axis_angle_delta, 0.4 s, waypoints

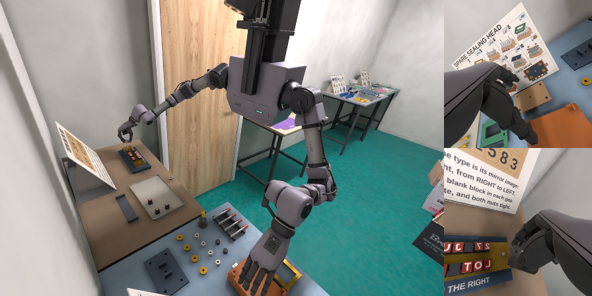R 359 -715 94, 0 0 -100, 75 -66 0, 20, tips 15 26 125, 22 61 126, 5 62 125, -12 42 56, -28 40 51. L 487 386 198, 0 0 -100, -100 0 0, 96, tips 15 12 123, 26 -105 124, 5 -106 125, -16 -106 122, -40 -102 103. Base. Camera 838 516 795, -65 -56 -51, -69 72 8

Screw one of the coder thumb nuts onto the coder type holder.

right position: -0.1 -0.3 -0.4; rotation: -0.46 0.15 -0.87 0.3; gripper: 0.6; thumb: 0.2 1.2 -0.3; index: -0.1 -0.7 -0.2; middle: 0.0 -0.5 -0.2; ring: 0.0 0.0 0.0; little: 0.0 -0.1 0.1
left position: 0.0 0.0 0.0
base: -0.1 0.0 0.0
